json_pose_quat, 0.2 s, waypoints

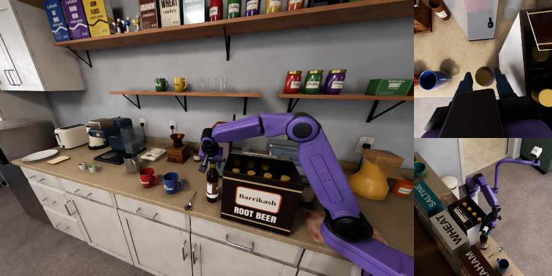R 557 209 214, 42 -33 -85, -63 -78 0, 51. Camera 63 497 566, 83 -43 -36, -46 -89 0
{"arm": {"position": [0.557, 0.209, 0.214], "rotation": [0.091, 0.906, -0.319, 0.263], "gripper": 0.051}}

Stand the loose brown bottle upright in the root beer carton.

{"arm": {"rotation": [0.095, 0.906, -0.318, 0.262], "gripper": 0.011}}
